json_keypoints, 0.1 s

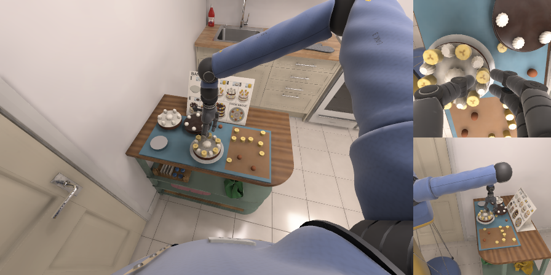R 712 -107 960, 0 -1 -100, 85 -53 1, 26, tips 0 -25 177, 15 23 178, -15 24 179. Base. Head -8 51. Camera 134 -16 1635, 62 -8 -78, -14 -99 0
{"arm": {"points": [711.9, -106.8, 1080.2, 692.9, -95.2, 960.0, 731.8, -119.7, 960.3], "thumb": [0.0, -24.8, 176.7], "index": [15.2, 23.5, 178.3], "middle": [-15.2, 23.9, 178.6]}, "base": [0.0, 0.0, 0.000], "head": [-0.138, 0.891]}

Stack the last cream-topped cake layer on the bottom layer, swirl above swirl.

{"arm": {"points": [713.1, -104.9, 1081.8, 692.3, -92.0, 961.6, 735.4, -119.2, 962.0], "thumb": [0.0, -28.8, 176.7], "index": [15.2, 27.5, 178.3], "middle": [-15.2, 26.9, 178.6]}, "base": [-0.1, 0.1, 0.000]}
